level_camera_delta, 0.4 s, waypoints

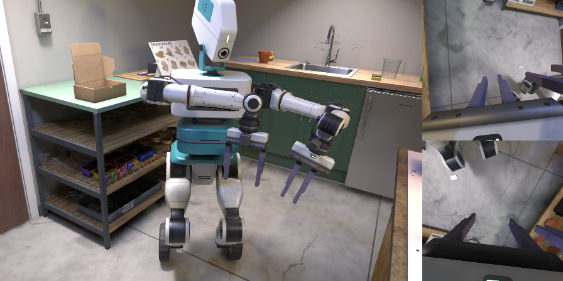R 130 515 965, -6 98 -16, 94 0 -34, 98. L 279 530 893, -36 93 -8, -86 -30 41, 30. Base. Camera 1307, 2 37 93, 100 -5 0

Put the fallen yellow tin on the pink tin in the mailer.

R500540500 L500540500 B500500500
